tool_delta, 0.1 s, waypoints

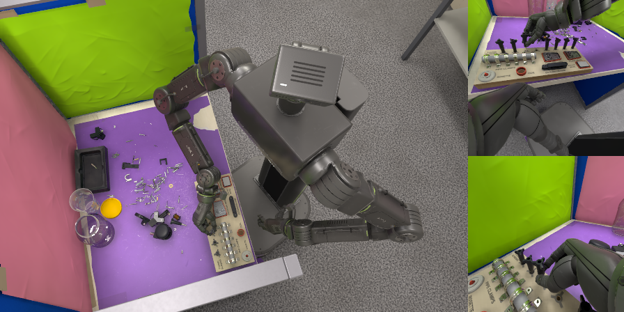R -29 1329 229, 44 71 -55, -76 -2 -65, 2, tips 13 28 104, 13 47 106, 6 37 55, -8 35 50, -18 34 45. L 191 1344 303, 8 73 68, 88 -38 30, 81, tips 13 10 103, 18 -89 104, 3 -90 105, -11 -90 102, -24 -88 86. Base. Camera 1385, 4 93 36, 100 -4 0

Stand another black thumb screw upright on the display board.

R495500504500501500498t501507498i501493498m500500501r500500500l500500500 L500500500 B500500500
